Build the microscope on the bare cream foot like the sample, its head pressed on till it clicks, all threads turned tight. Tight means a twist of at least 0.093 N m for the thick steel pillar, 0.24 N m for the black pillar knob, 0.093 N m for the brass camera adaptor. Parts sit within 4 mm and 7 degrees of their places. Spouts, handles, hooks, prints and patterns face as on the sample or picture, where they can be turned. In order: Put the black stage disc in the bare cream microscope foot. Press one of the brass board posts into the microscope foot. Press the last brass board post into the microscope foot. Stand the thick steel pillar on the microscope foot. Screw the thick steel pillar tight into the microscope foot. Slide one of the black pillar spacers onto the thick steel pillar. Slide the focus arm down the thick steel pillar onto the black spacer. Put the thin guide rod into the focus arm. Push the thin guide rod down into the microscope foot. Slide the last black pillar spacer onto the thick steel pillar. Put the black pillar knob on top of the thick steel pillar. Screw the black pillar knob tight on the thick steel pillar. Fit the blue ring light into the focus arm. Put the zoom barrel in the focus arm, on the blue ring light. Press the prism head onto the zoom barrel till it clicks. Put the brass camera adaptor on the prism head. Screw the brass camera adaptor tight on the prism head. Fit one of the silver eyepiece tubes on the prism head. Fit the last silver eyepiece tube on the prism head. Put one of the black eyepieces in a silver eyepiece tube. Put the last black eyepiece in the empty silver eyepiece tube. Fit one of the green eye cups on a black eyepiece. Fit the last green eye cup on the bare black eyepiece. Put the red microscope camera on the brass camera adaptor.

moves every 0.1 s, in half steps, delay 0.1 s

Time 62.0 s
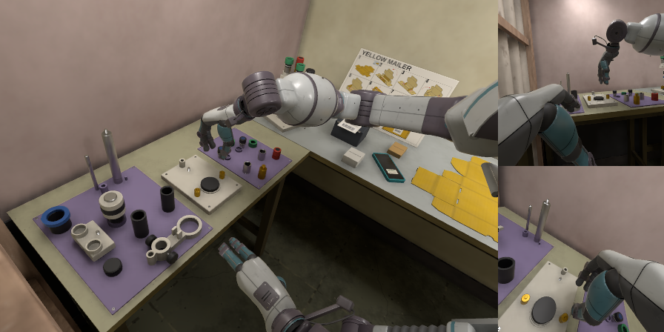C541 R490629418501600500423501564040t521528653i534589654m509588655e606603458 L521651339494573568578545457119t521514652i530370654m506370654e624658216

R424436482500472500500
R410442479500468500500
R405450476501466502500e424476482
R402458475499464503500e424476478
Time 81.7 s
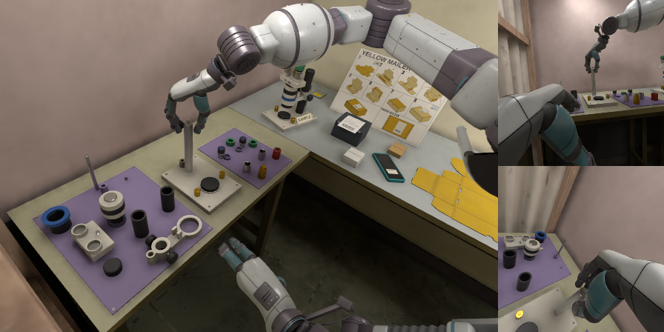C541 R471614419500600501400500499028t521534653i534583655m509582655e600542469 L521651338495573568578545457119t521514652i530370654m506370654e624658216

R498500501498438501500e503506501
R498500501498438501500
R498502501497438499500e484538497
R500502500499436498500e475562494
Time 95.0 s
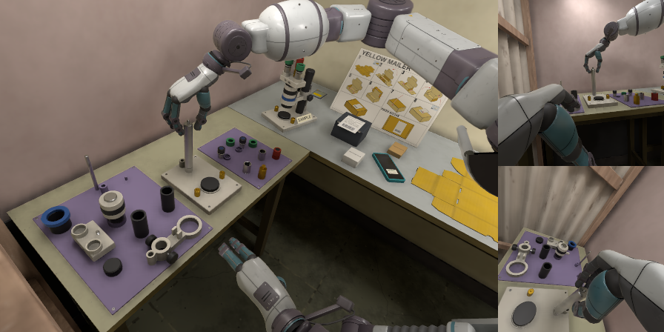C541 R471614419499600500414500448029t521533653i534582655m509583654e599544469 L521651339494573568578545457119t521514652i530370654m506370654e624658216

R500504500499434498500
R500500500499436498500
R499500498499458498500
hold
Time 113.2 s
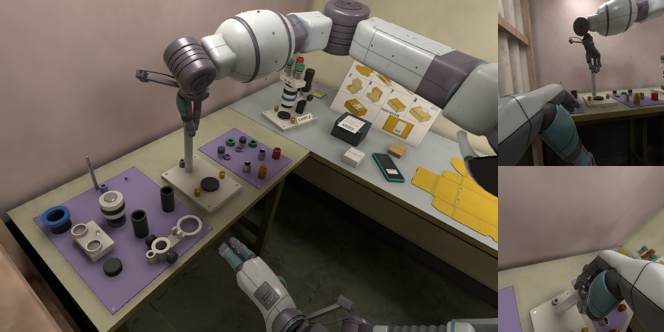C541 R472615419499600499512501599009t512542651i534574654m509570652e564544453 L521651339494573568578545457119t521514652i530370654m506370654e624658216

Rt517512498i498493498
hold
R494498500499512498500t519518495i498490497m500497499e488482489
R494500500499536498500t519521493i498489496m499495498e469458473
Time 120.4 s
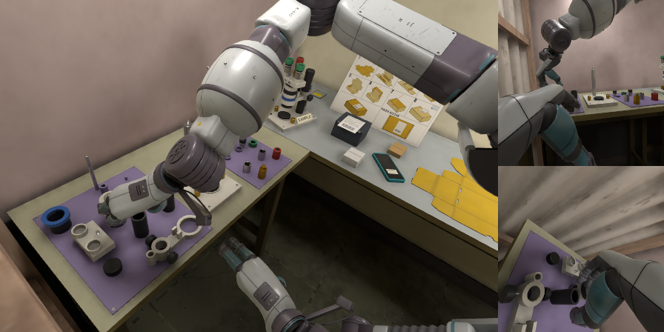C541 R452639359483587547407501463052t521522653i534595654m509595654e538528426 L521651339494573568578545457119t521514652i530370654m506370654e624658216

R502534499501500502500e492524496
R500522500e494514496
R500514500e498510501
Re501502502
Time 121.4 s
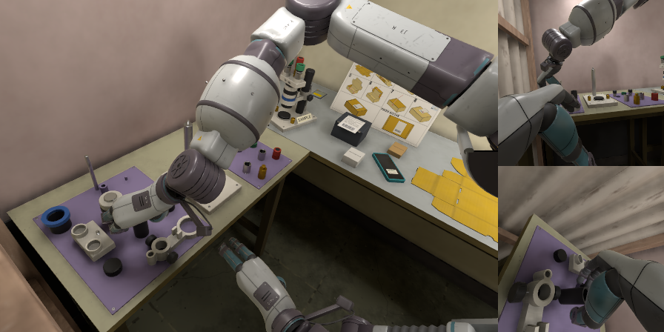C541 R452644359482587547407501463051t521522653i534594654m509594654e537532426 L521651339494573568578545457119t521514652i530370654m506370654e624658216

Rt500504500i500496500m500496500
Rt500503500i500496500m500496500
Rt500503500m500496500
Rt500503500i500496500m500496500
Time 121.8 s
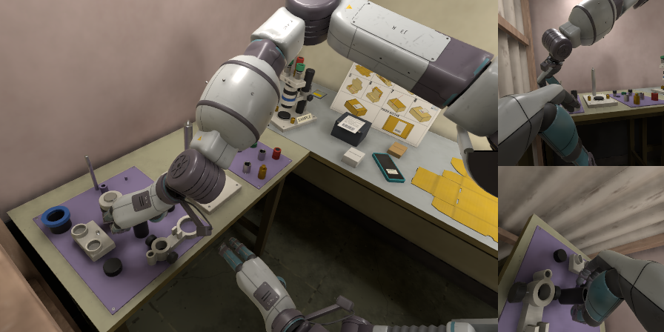C541 R452644359482587547407501463041t522528653i534589654m509589654e537532426 L521651339494573568578545457119t521514652i530370654m506370654e624658216

Rt500503500i500496500m500496500
Rt500503500m500496500
Rt500504500i500496500m500496500
Rt500504500i500496500m500496500
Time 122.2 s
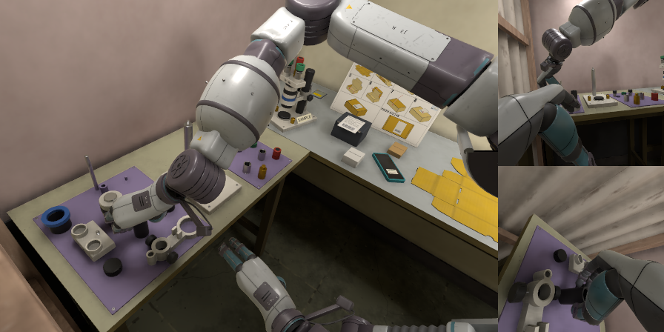C541 R452644359482587547407501463033t522531653i534585654m509584654e537532426 L521651339494573568578545457119t521514652i530370654m506370654e624658216

Rt500504500m500499500
Rt500499500i500496500m500501500
Rt500507499i499498500m500497499
Rt501514497i499495499m500493498
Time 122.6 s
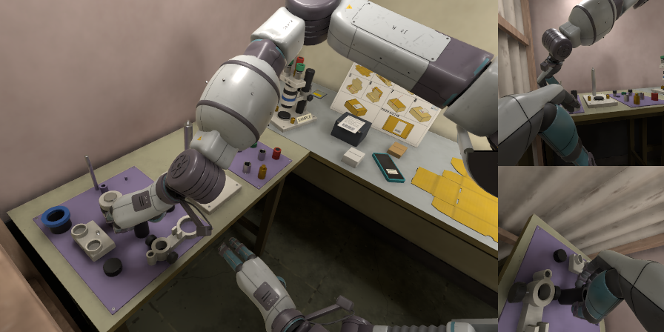C541 R452644359482587547407501463030t522531653i534581654m509584654e537532426 L521651339494573568578545457119t521514652i530370654m506370654e624658216

Rt501513497i499497499m500494498
R500498500t501513496i499495498m500494498
R500488500t501513496
R500472500500502500500t501514497i499493499m500492498
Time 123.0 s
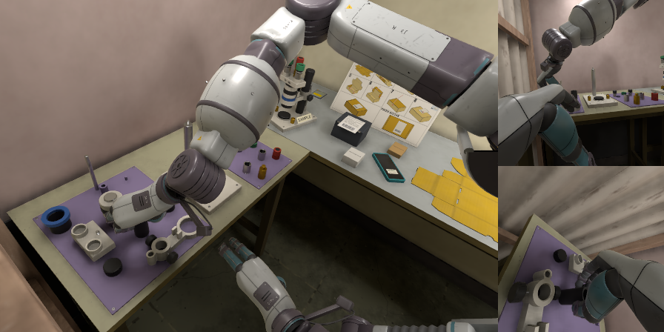C541 R452644359482587547407501463027t522534653i533582654m509583654e537531426 L521651339494573568578545457119t521514652i530370654m506370654e624658216

R503450508500504500500t501514497i499493499e512462504
R506432517500506500500e521450512
R511420537500510500500t501515496i499493498m499491497e534444524
R517420555499514498500t501518496i499492498e546442535
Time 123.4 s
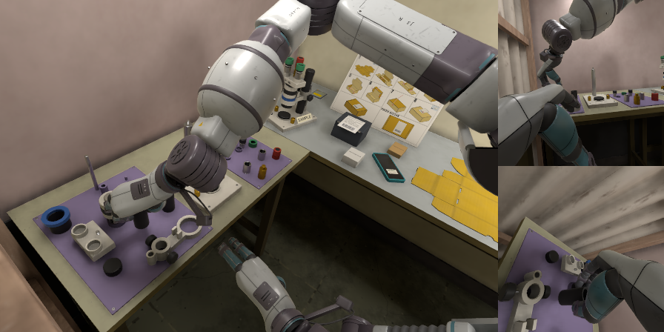C541 R453633362483587547406500466027t522534653i533581655m509583655e542523429 L521651338495573568578545457119t521514652i530370654m506370654e624658216

R518414570500518500500t501520494i499491497m499490496e554438538
R523422577500522500500t502521494m500489496e556446540
R522426581500524500500i499491497e559452541
R523432585500524500500e557458535
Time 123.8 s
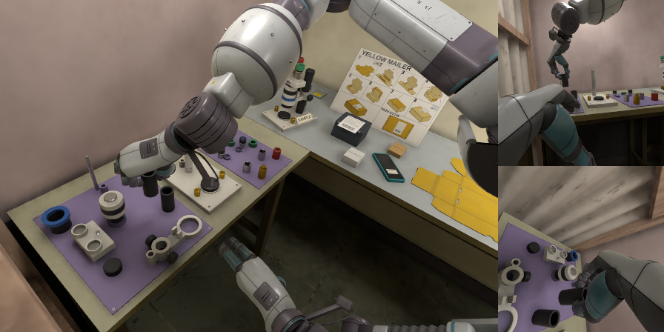C541 R458614379491587549402500482026t522535653i534581654m509582654e554511437 L521651339495573568578545457119t521514652i530370654m506370654e624658216

R525436589501524497500e559462536
R525436589501522497500e563486548
R524436591502522499500e566506555
R525438591500520500500e565500547
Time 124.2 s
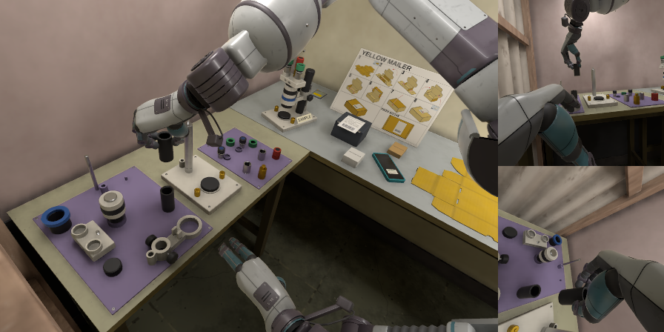C541 R464603394498587549400501495026t522535653i534581654m509582654e568508446 L521651338495573568578545457119t521514652i530370654m506370654e624658216

R523442585500516500500e564486537
R520446576502512499500e558502537
R520468563e550526540
R515486554
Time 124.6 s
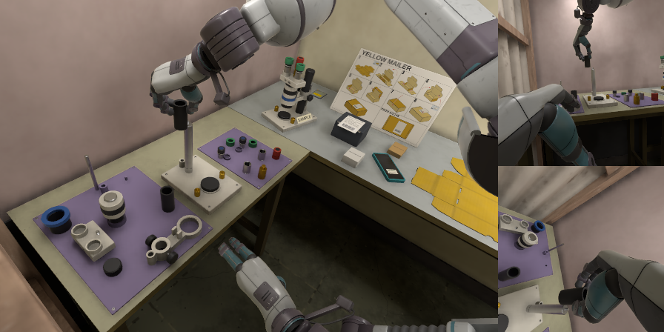C541 R470591413504587549400501506026t522535653i534581654m509582654e581509454 L521651338495573568578545457119t521514652i530370654m506370654e624658216

R508504535
R503514514
R500514500
hold
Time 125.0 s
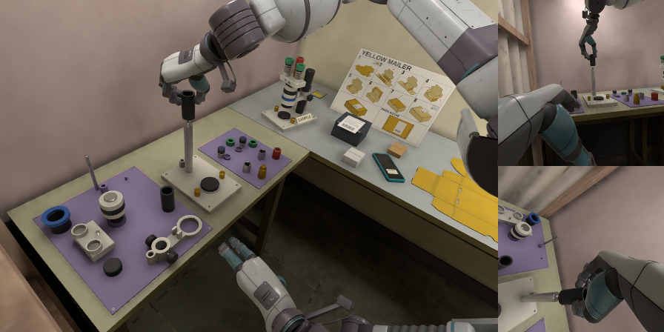C541 R472592418504587550400501506026t522535653i534581654m509582654e584512457 L521651339494573568578545457119t521514652i530370654m506370654e624658216

hold
Rt500514496i499494498m499492497
Rt500514497i499494499
hold
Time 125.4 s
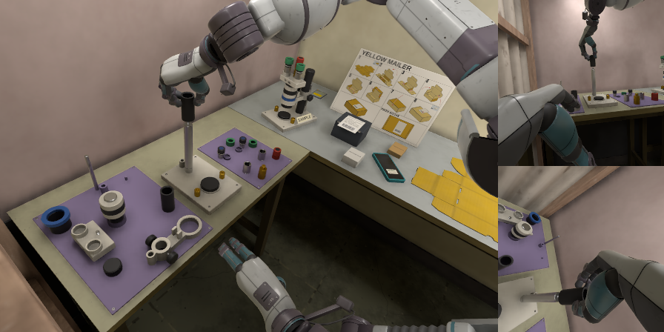C541 R471592418504587550400501506027t522534653i534581654m509582654e584512457 L521651339494573568578545457119t521514652i530370654m506370654e624658216

R499504498498502501500
R502512499496502501500
R503518501496500501500
R501518502
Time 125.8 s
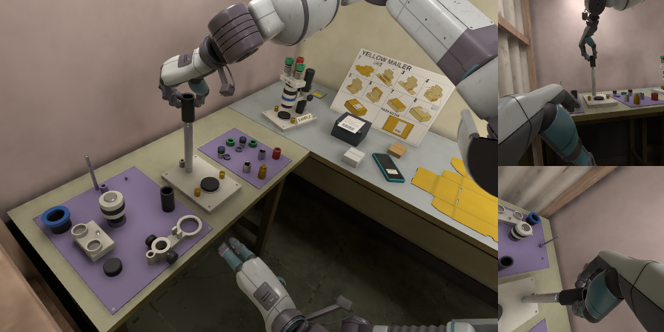C541 R472594417504587549400501507027t522534653i534581655m508582654e584513457 L521651338494573568578545457119t521514652i530370654m506370654e624658216

R500516500
R500512500
R500510500
R500510500
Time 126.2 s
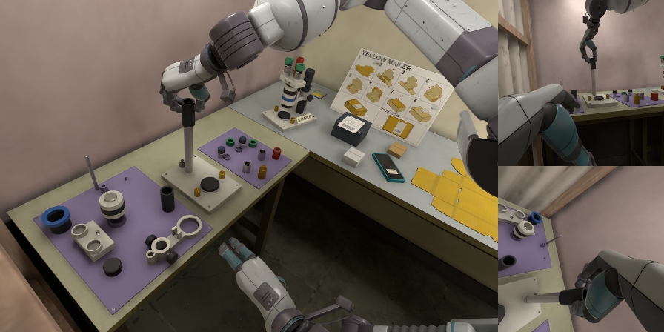C541 R472597417504588548400500507027t522534653i534581655m508582654e584515458 L521651339494573568578545457119t521514652i530370654m506370654e624658216

R500508500
R500504500
hold
hold
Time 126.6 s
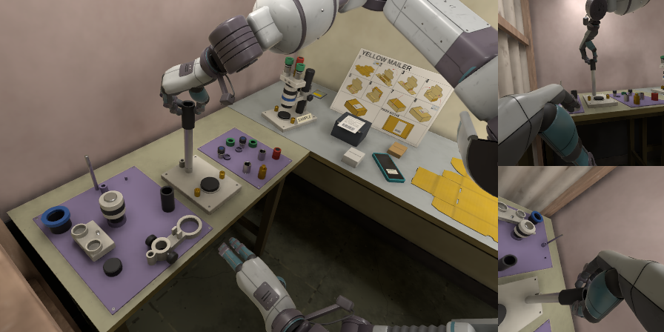C541 R472599417504588548400500507027t522534653i534581655m508582654e583516458 L521651339494573568578545457119t521514652i530370654m506370654e624658216

hold
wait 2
R503498501
hold
hold
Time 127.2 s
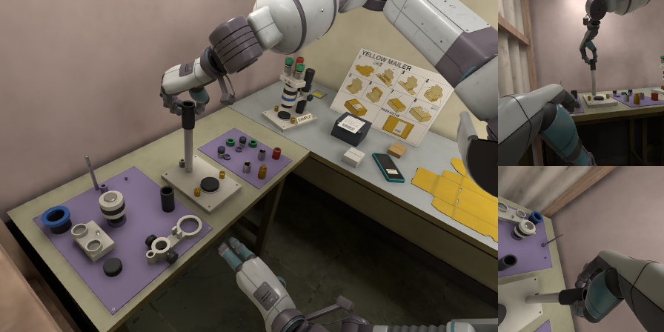C541 R472598417504588548400500507027t522534653i534581655m508582654e584516458 L521651339494573568578545457119t521514652i530370654m506370654e624658216

R500500500
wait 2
R500506500
R500516500e496504499
R500532500e494506500
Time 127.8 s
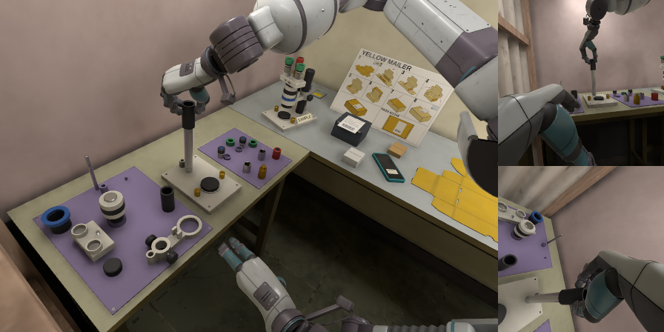C541 R472599417504588548400500507027t522534653i534581655m508582654e583516458 L521651339494573568578545457119t521514652i530370654m506370654e624658216

R500544500e489514500
R500560500e485526501
R500572500t500515496i499494498e481536500
R501576502t500517495i499492497m500491497e481538500
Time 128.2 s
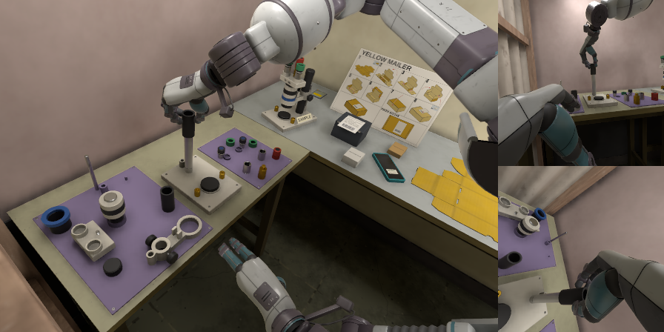C541 R472609417504588548400500507027t522534653i534581655m508582654e580521458 L521651338494573568578545457119t521514652i530370654m506370654e624658216

R503578501t500520494e484538502
R502576499t501520494i498491497m500489496e483536500
R500576500e483538500
R501572502e485540501
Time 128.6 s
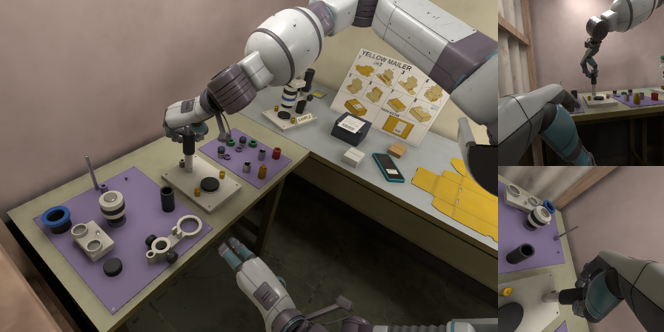C541 R472627417504588548400501507026t522535653i534581654m509583654e576529458 L521651339495573568578545457119t521514652i530370654m506370654e624658216

R501566502e487536498
R501558502e489532500
R500544500e491524499
R500528500
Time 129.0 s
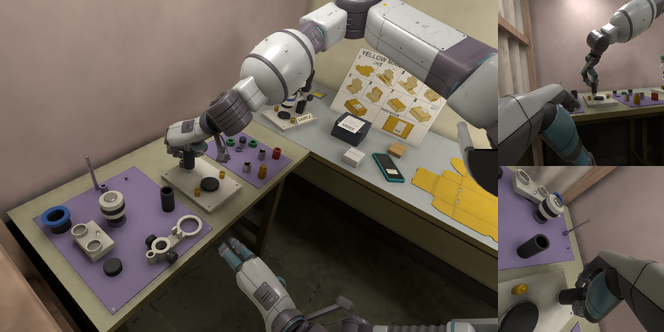C541 R472638417504588548400501507026t522535653i533581654m509583654e573536457 L521651339494573568578545457119t521514652i530370654m506370654e624658216

R501514502
Rt500514497i499494499m500492498
Rt500514496m500492497
Rt501517496i499492498m500490497
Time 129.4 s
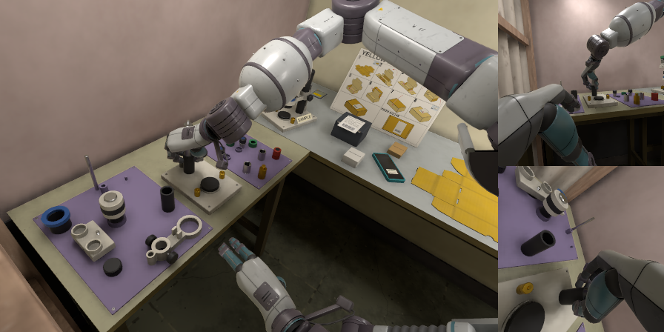C541 R472641417503588548400500507027t521534653i533581654m509583655e573537457 L521651338494573568578545457119t521514652i530370654m506370654e624657216

Rt501519494i499491497
Rt501515496i499493498m500492497
Rt500505499i500498500m500497499
R501502502500502500500t500499500i500501500m500501500
R501500502i500501500
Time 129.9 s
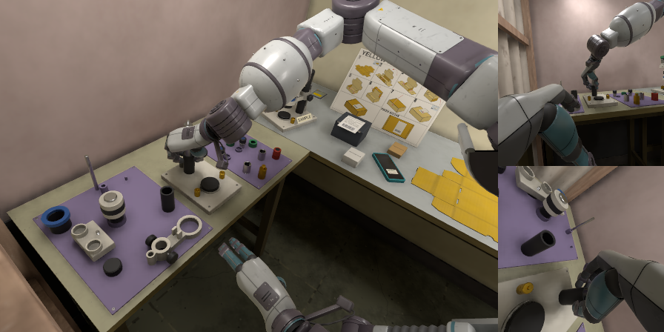C541 R472641417503588548400500507027t521534653i534581654m509583654e573537457 L521651338494573568578545457119t521514652i530370654m506370654e624657216

Rt500499500i499501500m500501500
R501500502500502500500t500499500i499501500m500501500
Rt500497500i500503500m500503500
R500492500t500492500i500508500m500507500
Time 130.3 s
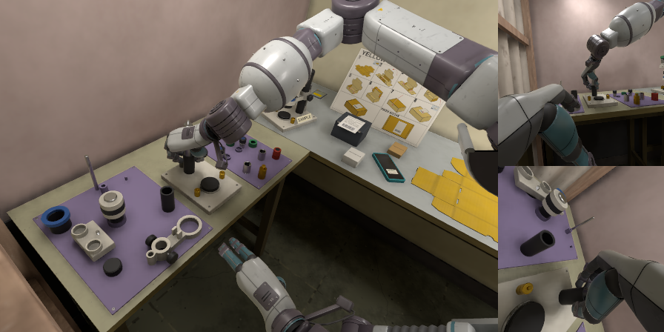C541 R472641417504588548400500508031t521532653i533583654m509585655e572537457 L521651339494573568578545457119t521514652i530370654m506370654e624657216

R500482500i500510500m500507500
R500464500t500495500i500507500m500504500
R500452500i500502500e512470504
R499434498i500499500e516460503
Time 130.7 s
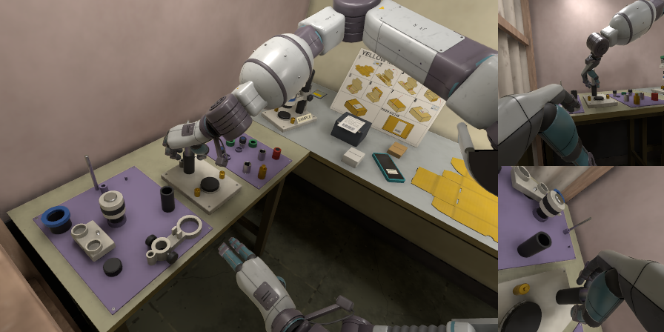C541 R472636418504588548400500508046t521525653i533593654m509592655e574533458 L521651339495573568578545457119t521514652i530370654m506370654e624658216

R499420498500498500500e520452502
R500410500e525452504
R503414501e522456501
R498416501e519458500
